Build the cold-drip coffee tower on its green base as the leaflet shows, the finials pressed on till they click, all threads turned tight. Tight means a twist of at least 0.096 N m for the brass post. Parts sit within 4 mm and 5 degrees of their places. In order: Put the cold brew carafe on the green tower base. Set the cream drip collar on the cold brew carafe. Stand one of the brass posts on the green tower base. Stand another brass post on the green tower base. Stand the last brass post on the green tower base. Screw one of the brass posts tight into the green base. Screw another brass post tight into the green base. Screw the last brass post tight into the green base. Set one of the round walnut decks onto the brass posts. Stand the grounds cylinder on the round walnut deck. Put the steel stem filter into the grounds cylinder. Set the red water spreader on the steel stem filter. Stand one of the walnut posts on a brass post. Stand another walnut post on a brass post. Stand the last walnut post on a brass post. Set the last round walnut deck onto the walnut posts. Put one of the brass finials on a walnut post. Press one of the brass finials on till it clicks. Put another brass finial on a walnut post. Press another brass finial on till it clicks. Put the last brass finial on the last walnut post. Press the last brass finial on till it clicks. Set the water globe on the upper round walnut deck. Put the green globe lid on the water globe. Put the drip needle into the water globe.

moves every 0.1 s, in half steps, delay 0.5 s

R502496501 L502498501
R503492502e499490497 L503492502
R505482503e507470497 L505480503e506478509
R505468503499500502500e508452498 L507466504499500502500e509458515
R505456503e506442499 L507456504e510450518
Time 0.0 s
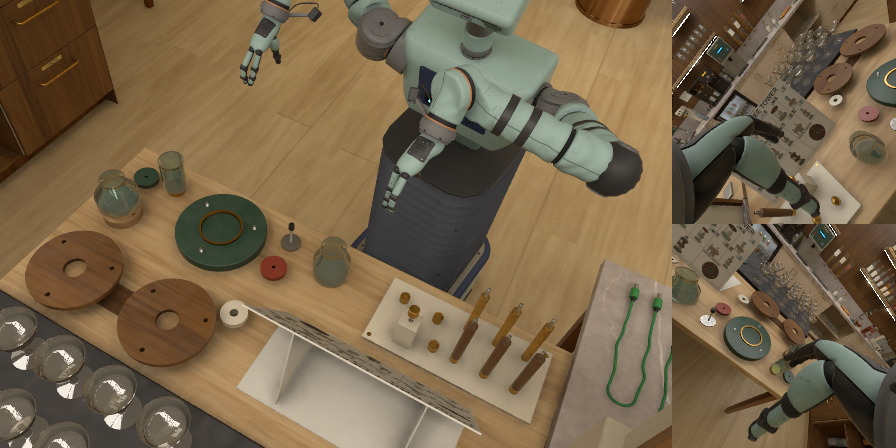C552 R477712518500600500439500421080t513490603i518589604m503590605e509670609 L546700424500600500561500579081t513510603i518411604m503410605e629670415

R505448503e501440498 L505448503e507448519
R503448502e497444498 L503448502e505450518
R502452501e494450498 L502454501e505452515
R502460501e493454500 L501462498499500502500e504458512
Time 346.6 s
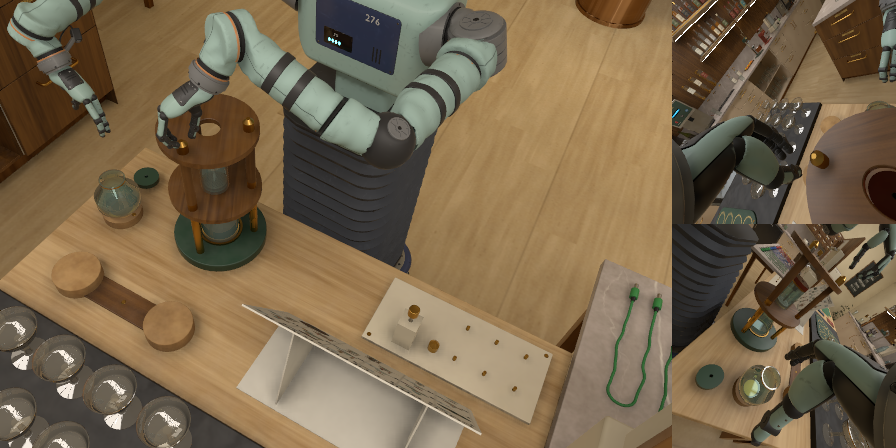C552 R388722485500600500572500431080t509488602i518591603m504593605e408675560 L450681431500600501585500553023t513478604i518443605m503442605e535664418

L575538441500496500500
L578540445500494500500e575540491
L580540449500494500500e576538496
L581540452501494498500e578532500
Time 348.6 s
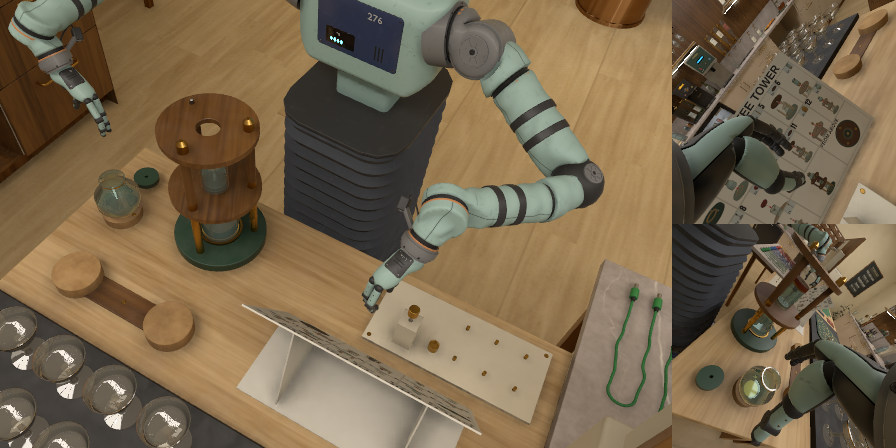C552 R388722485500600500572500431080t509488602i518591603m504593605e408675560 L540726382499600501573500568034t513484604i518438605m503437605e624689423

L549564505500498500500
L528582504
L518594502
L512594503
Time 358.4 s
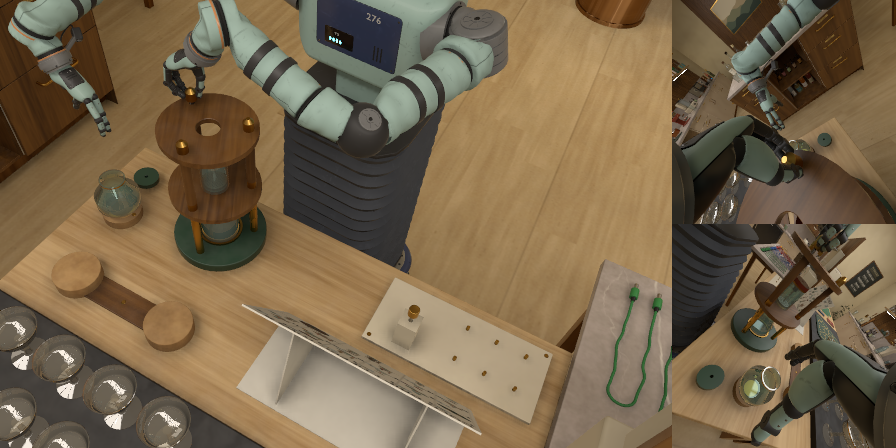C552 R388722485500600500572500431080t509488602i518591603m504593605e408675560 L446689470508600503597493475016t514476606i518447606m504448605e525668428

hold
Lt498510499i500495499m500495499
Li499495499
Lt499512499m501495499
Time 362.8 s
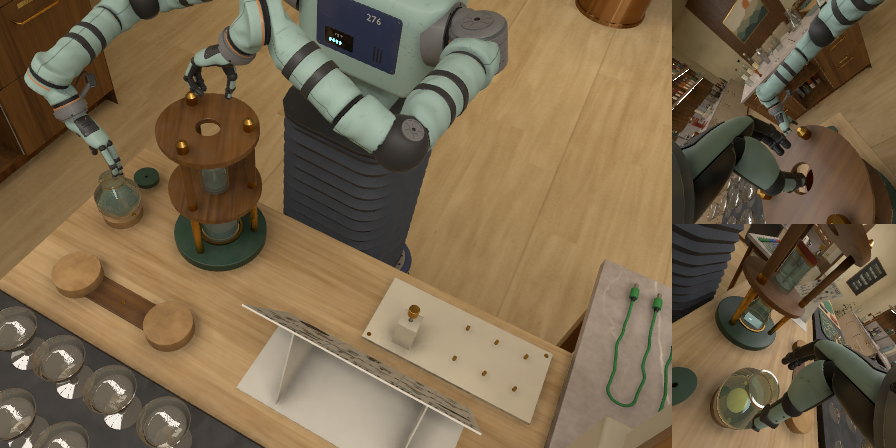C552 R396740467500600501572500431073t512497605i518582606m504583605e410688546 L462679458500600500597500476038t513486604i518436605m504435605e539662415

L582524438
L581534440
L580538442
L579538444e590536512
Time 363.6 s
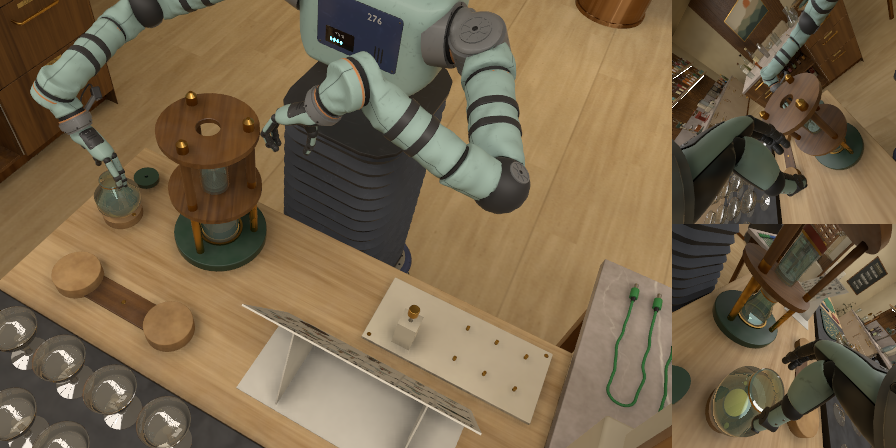C552 R397744465500600500572500431075t513495604i518583605m504583605e411691544 L497685430500600500597500475040t513487604i518435605m504434605e580672404

L578540441e568518534
L577540442e561516534
L579538444e554514534
L579540444
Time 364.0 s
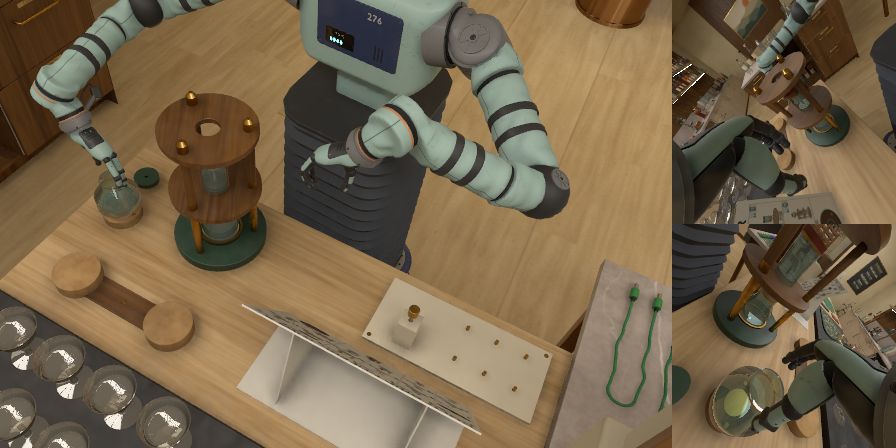C552 R397744465500600500572500431075t513495604i518583605m504583605e411691544 L514694417500600500597500475040t513487604i518435605m504434605e600679408

L577538442
L577540442
L578540445
L573540449
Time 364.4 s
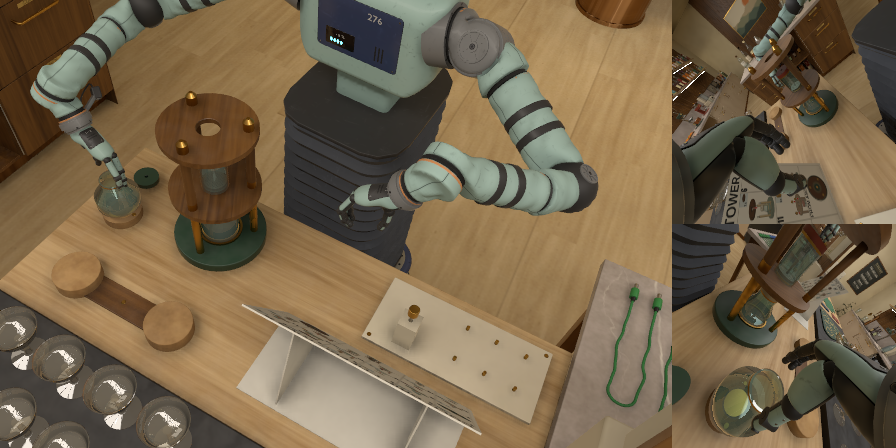C552 R397744465500600500572500431075t513495604i518583605m504583605e411691544 L531703404500600501597500475040t513487604i518435605m504434605e616684416

L553542462
L531540477e498526511
L515524491
L506506499
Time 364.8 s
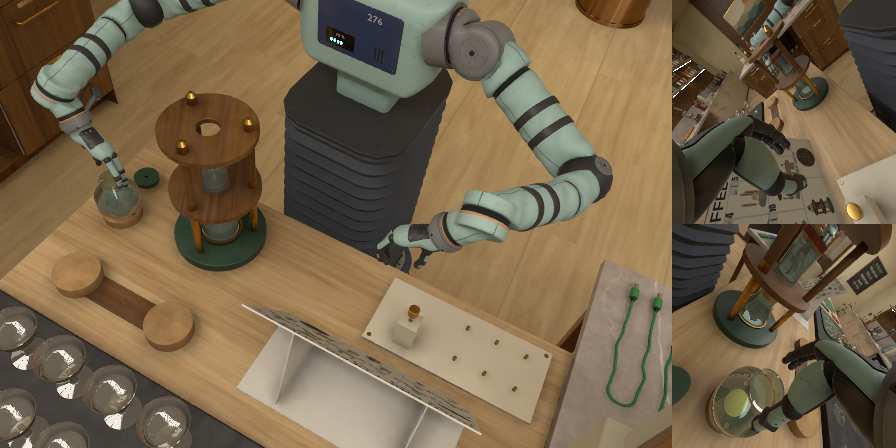C552 R397744465500600500572500431075t513495604i518583605m504583605e411691544 L548712391500600501597500475040t513487604i518435605m504434605e626686423

hold
hold
hold
hold
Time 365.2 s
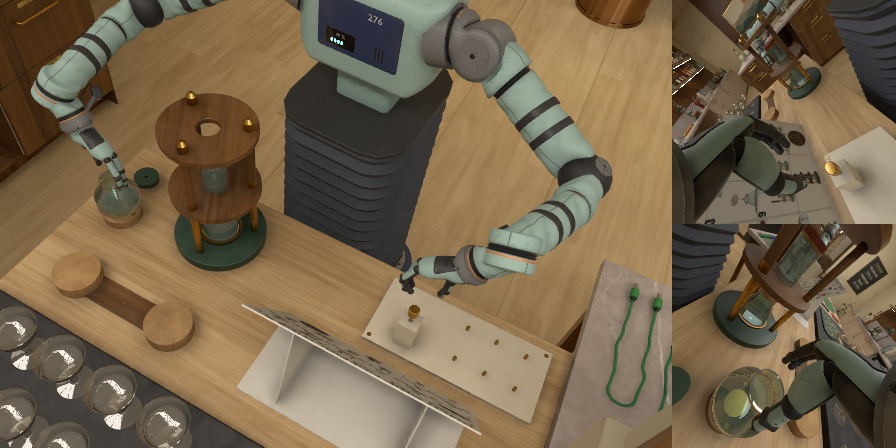C552 R397744465500600500572500431075t513495604i518583605m504583605e411691544 L558721384500600501597500475040t513487604i518435605m504434605e629689427

L499496502
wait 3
R501512503
R500528504498502499500
R500530504
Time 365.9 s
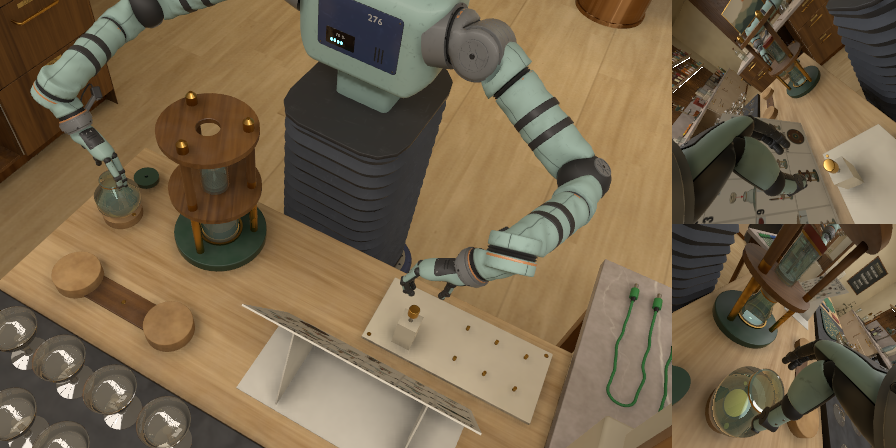C552 R397744465500600500572500431075t513495604i518583605m504583605e411691544 L558722384501600500597500475040t513487604i518435605m504434605e628690427

R502524501
R502512501
R501502503
hold
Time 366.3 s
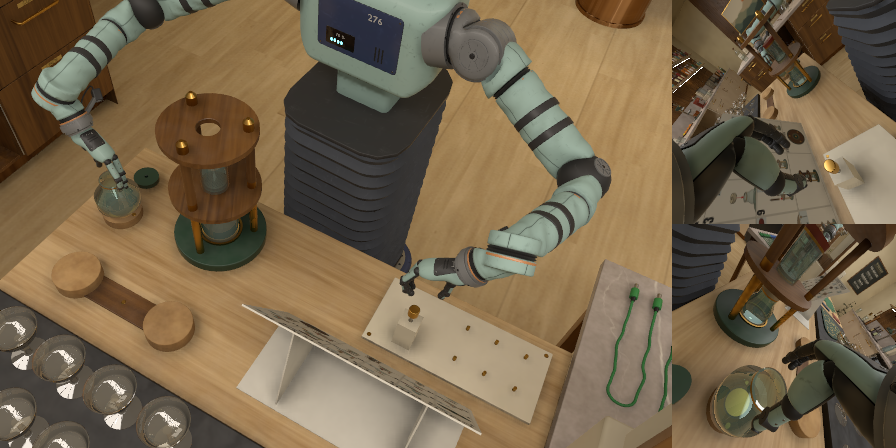C552 R397746466500600500572500431075t513495604i518583605m504583605e411692543 L558722384500600500597500475040t513487604i518435605m504434605e628690427

hold
Rt500503500i500498500m500497500
Rt500505500i500495500m500495500
Rt500505500m500495500
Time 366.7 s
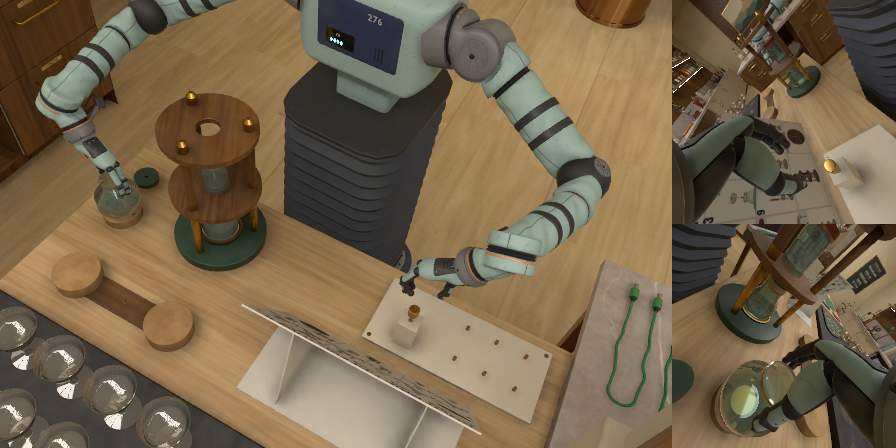C552 R397751466501600500571499430075t513495604i518583605m504583605e413695543 L557722384501600500597500475040t513487604i518435605m504434605e628690427

Rt500505500i500496500m500495500
Rt500505500i500496500m500495500
Rt500505500i500496500m500495500
Rt500505500i500496500m500495500
Rt500504500i500496500m500495500
Rt500504500i500496500m500495500
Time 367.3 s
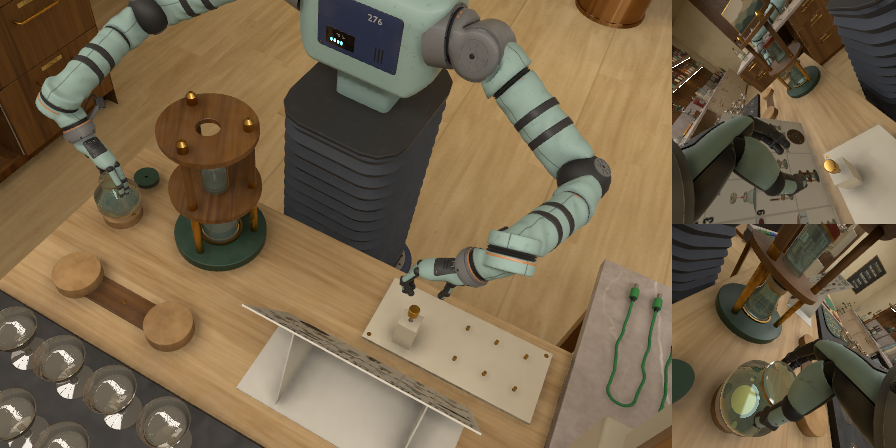C552 R397751466500600500571499430067t513500605i518579605m504579605e413695543 L558722384501600500597500475040t513487604i518435605m504434605e628690427

Rt500504500i500496500m500495500
Rt500499500i500495500m499500500
Rt500499500i500501500
Rt500511500i500495500m500497500
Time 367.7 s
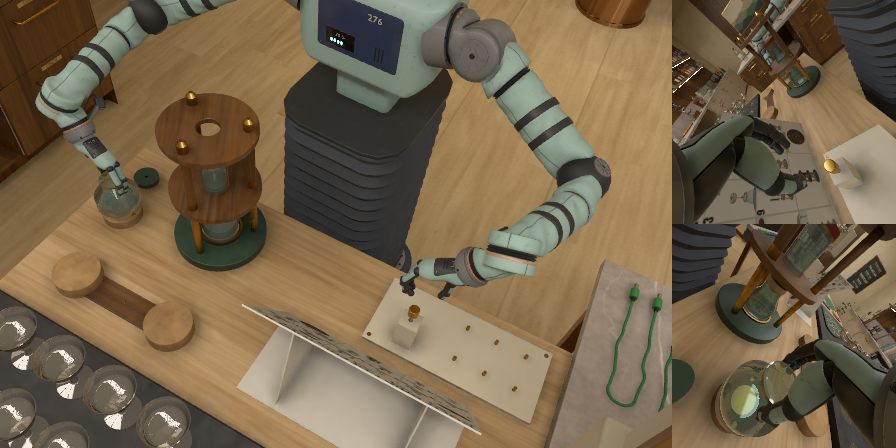C552 R397751466500600500572499430056t513505605i518575605m504573605e413695543 L558722384501600500597500475040t513487604i518435605m504434605e628690427

Rt501523497i500488499m500493499
Rt502529494i499482497m501490498
Rt502527495i499482497
Rt502528494i499480497m501488498
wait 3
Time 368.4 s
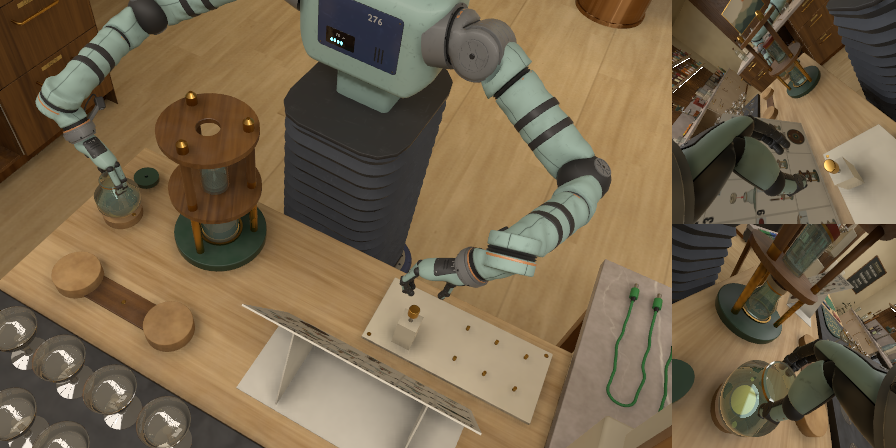C552 R397751466500600500571499430049t513508605i518570606m503570605e413695543 L558722384501600500597500475040t513487604i518435605m504434605e628690427

hold
R502468501
R504436500
R509412501500502500500
R516398501500504500500
R519396500500504500500
R521396497500504500500
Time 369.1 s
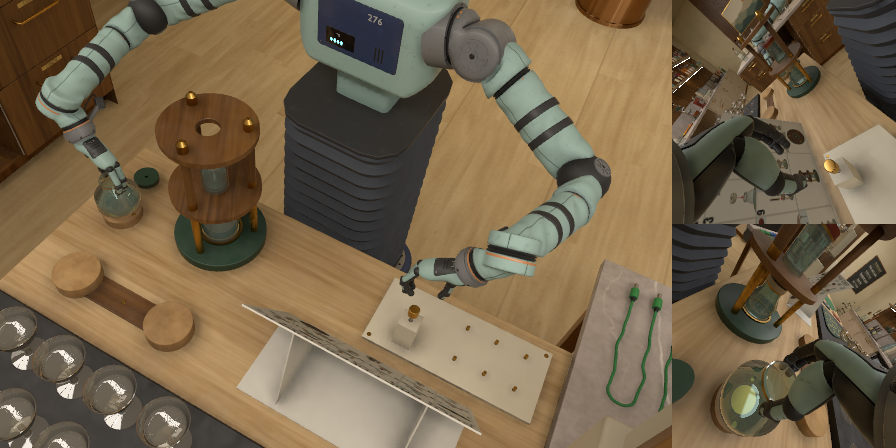C552 R397751466500600500571499430048t512509605i518569605m503569605e413695543 L558722384501600500597500475040t513487604i518435605m504434605e628690427

R523396498501504498500
R523396498501506498500
R523396498
R523396498498504499500
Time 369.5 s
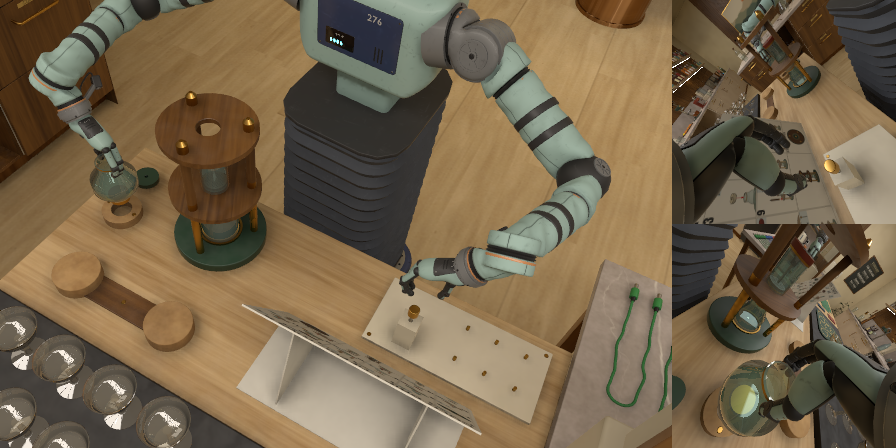C552 R399734465500600499570500429048t512509605i518569605m503569605e409687547 L557722384501600500597500475040t513487604i518435605m504434605e628690427

R523396498498506499500
R523396498499506497500
R523398498501504498500
R523398498500504500500
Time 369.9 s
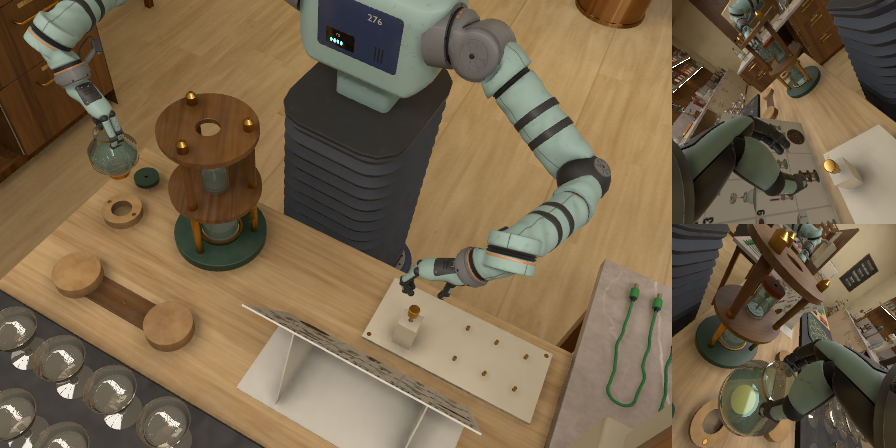C552 R403712464499600500568501426048t512509605i518569605m503569605e406675549 L557722384501600500597500475040t513487604i518435605m504434605e628690427

R525400497500506500500
R533406497500508500500
R552420493498512499500
R570434488498518499500
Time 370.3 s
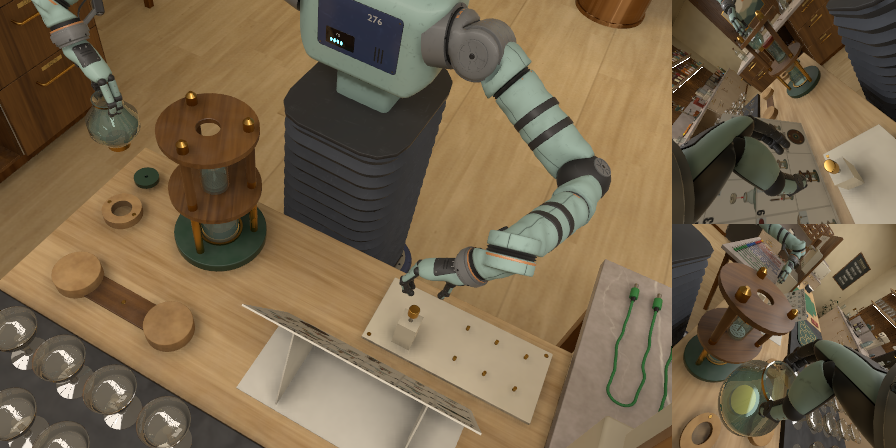C552 R408689463500600499565500424048t512509605i518569605m503569605e405664549 L558722384501600500597500475040t513487604i518435605m504434605e628690427

R582446486500522500500
R592458485501522498500
R595472485499522497500
R593488484498524499500
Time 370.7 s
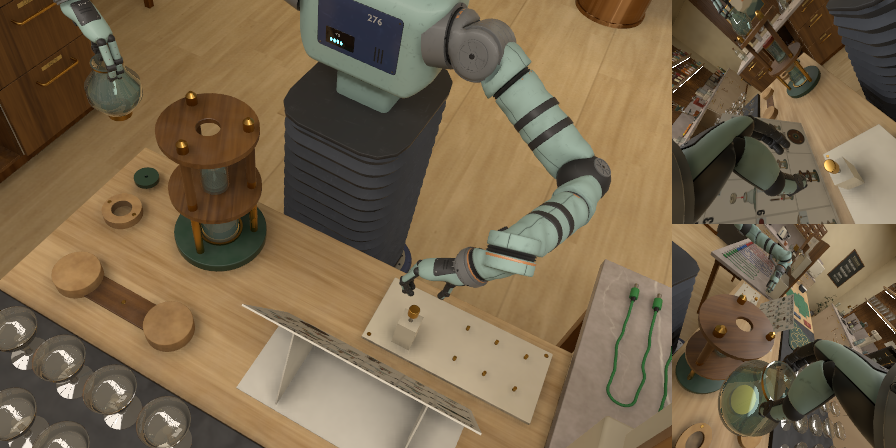C552 R414668462499600500561500421048t512509605i518569605m503569605e405653545 L557722384501600500597499475040t513487604i518435605m504434605e628690427

R591510484498524499500
R584530487498520499500
R562540492500514500500
R537540495500508500500
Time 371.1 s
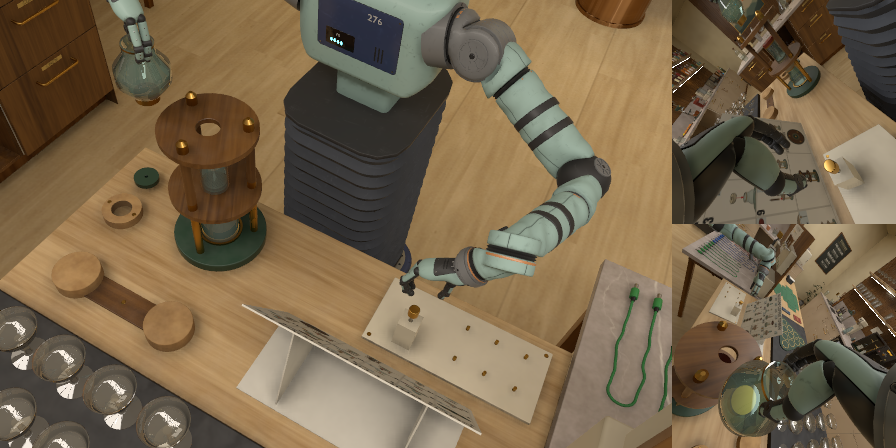C552 R432656459499600500548501412048t512509605i518569605m503569605e406646541 L558722384501600500597499475040t513487604i518435605m504434605e628690427

R514524500
hold
R500496504
hold
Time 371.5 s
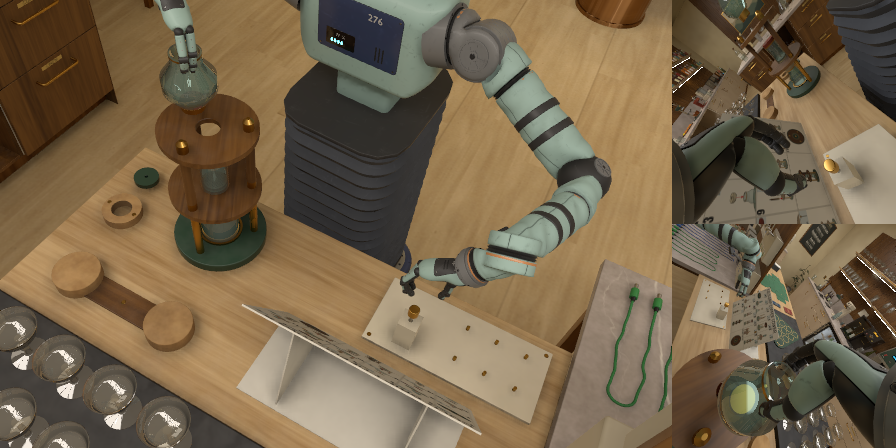C552 R451658455499600500531500405048t512509605i518569605m503569605e407642533 L558722384501600500597500475040t513487604i518435605m504434605e628690427

R501496503498500499500
R499500502t503528494m500489498
R496504500499500497500
R497506501
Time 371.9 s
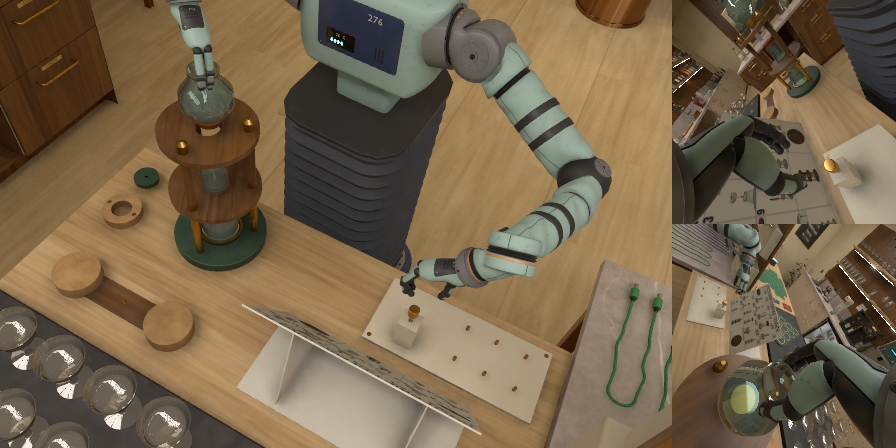C552 R456664453499600500528501404048t512509605i518569605m503569605e407644531 L558722383500600500597500475040t513487604i518435605m504434605e628690427

R498508503
R501506503
R501506503
R501514503
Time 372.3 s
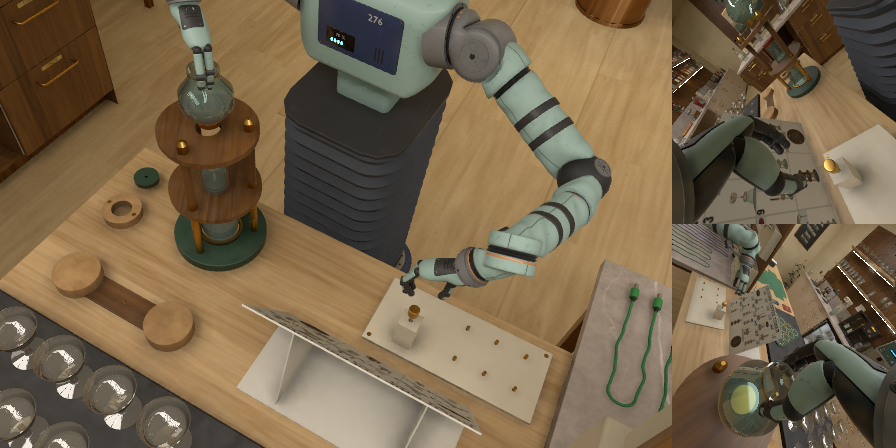C552 R456664453500600500528500404048t513509605i518569605m503569605e407644531 L558722384500600500597500475040t513487604i518435605m504434605e628690427

R501520503
R501518503
R501512503
hold
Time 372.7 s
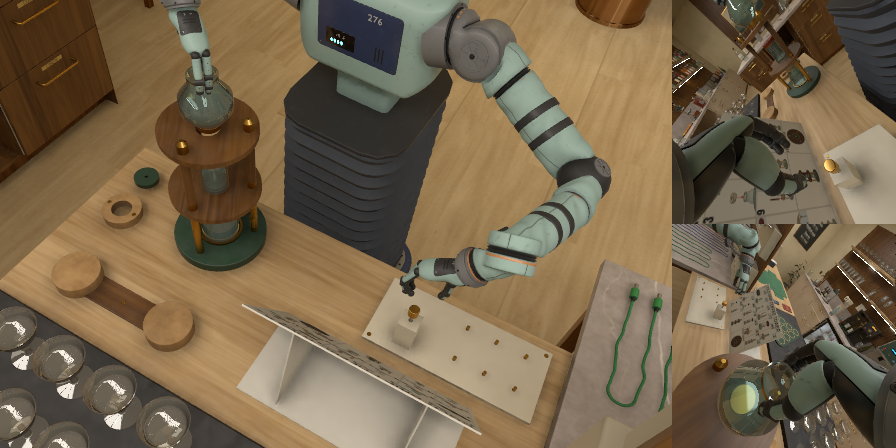C552 R456667453501600500528499404048t513509605i518569605m503569605e406646532 L558722384500600500597500475040t513487604i518435605m504434605e628690427

R501498503
hold
hold
R501498503t500515498i500490499m500495499
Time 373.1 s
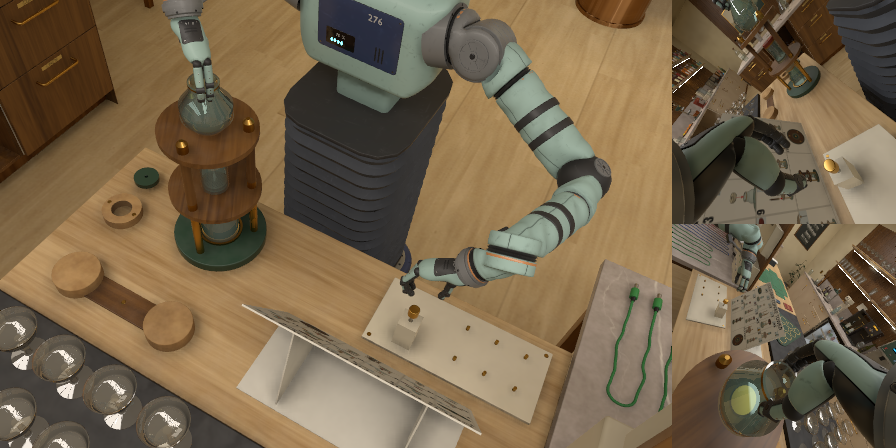C552 R456671453500600500528500404048t513509605i518569605m503569605e406648532 L558722384500600500597500475040t513487604i518435605m504434605e628690427

Rt500501500i500499500m500499500
Rt500499500i500501500m500501500
Rt500499500i500502500m500502500
Rt500499500i500502500m500503500
Rt500498500i500503500m500503500
Rt500492500i500508500m500508500
Rt500489500i500511500m501511500
Rt500492500i500508500m501509500
hold
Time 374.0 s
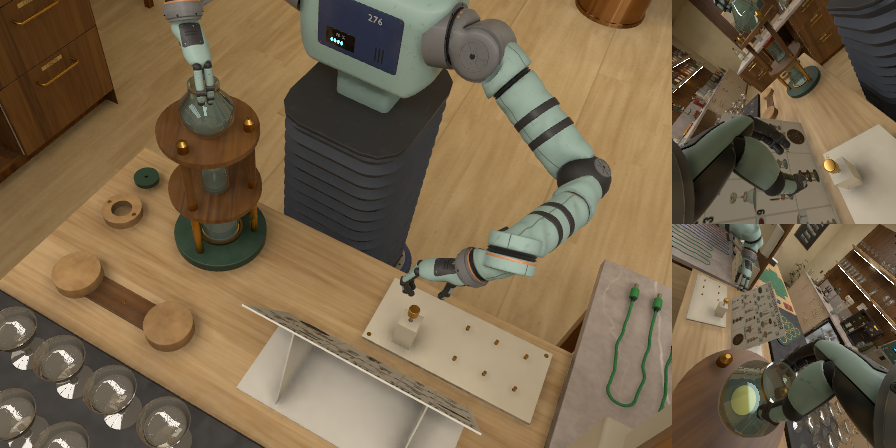C552 R456672453501600500528499404053t513506605i518572605m502571605e406649532 L558722384500600500597500475040t513487604i518435605m504434605e628690427

hold
Rt500501500
hold
hold
R500468504t500498500i500501500m500501500
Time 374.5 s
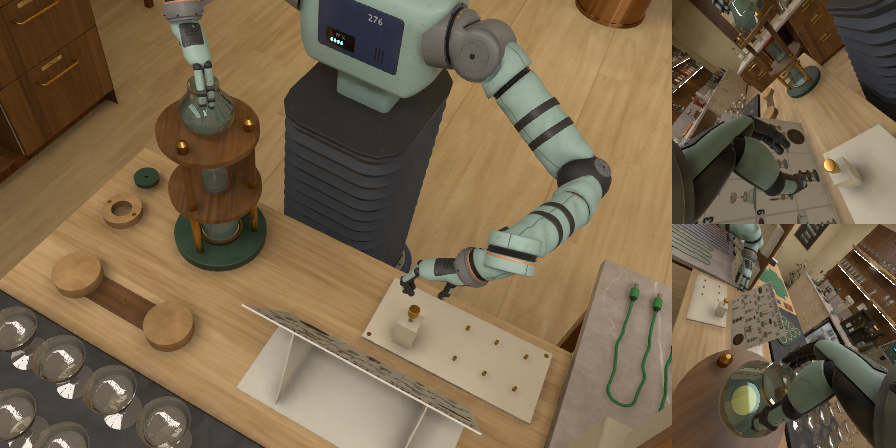C552 R456672453501600500528500404073t513496605i518582605m503582605e406649532 L558722384500600500597500475040t513487604i518435605m504434605e628690427

R495442508
R481444519500498500500t500499500
R463458531500494500500
R441474548500492500500
R425490561500490500500
R425508561500488500500
R431526556502490501500
